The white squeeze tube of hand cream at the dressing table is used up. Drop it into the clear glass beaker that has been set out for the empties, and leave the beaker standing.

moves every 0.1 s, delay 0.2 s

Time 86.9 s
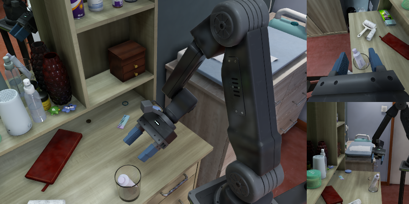C541 R488647372428548450437486576055

done
